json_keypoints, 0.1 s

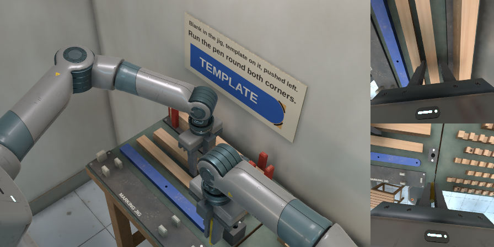R 480 -59 936, -2 0 -100, -1 -100 0, 12. L 656 173 833, 0 0 -100, 100 2 0, 44. Base. Camera 86 -416 1861, 46 52 -72, 75 -66 -1
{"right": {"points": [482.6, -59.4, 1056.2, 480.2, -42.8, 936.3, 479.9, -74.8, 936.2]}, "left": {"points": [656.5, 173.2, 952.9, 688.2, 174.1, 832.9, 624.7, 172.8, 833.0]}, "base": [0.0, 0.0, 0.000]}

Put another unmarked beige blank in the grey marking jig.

{"right": {"points": [482.7, -59.4, 1056.3, 480.2, -48.7, 936.3, 480.0, -69.0, 936.2]}, "left": {"points": [656.0, 173.5, 952.9, 667.8, 173.9, 832.9, 644.3, 173.4, 832.9]}}
